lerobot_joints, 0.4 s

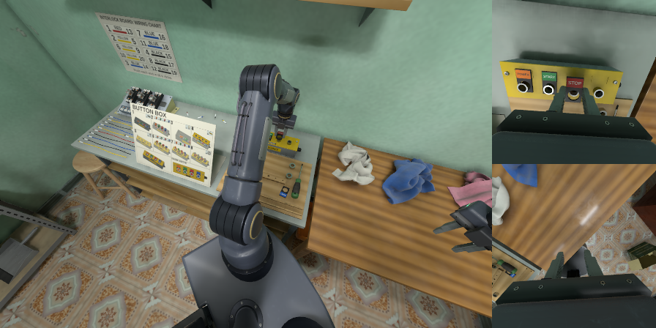R joints -6 37 18 79 -30 75 36, 523 -117 1036, 0 0 -100, -8 -100 0, 39. L joints 33 41 -4 72 -16 56 11, 478 525 878, 0 0 -100, 64 -77 0, 31. Torso joints 530. Base. Head 60 55. Camera 10 63 1532, 29 49 -82, 86 -50 0
{"right_j1.pos": -5.7, "right_j2.pos": 37.0, "right_j3.pos": 17.6, "right_j4.pos": 79.2, "right_j5.pos": -30.2, "right_j6.pos": 74.8, "right_j7.pos": 35.5, "right_grip.pos": 36, "left_j1.pos": 32.9, "left_j2.pos": 41.2, "left_j3.pos": -4.4, "left_j4.pos": 72.1, "left_j5.pos": -15.9, "left_j6.pos": 55.6, "left_j7.pos": 11.5, "left_grip.pos": 28, "t1.pos": 529.8, "forward.pos": 0.0, "left.pos": 0.0, "turn_left.pos": 0.0, "pan.pos": 59.7, "tilt.pos": 55.2}

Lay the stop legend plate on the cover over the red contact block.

{"right_j1.pos": -5.7, "right_j2.pos": 37.0, "right_j3.pos": 17.6, "right_j4.pos": 79.2, "right_j5.pos": -30.2, "right_j6.pos": 74.9, "right_j7.pos": 35.5, "right_grip.pos": 36, "left_j1.pos": 33.0, "left_j2.pos": 42.0, "left_j3.pos": -4.5, "left_j4.pos": 72.2, "left_j5.pos": -16.0, "left_j6.pos": 54.6, "left_j7.pos": 11.6, "left_grip.pos": 24, "t1.pos": 529.8, "forward.pos": -0.1, "left.pos": 0.0, "turn_left.pos": 0.0, "pan.pos": 59.7, "tilt.pos": 55.2}
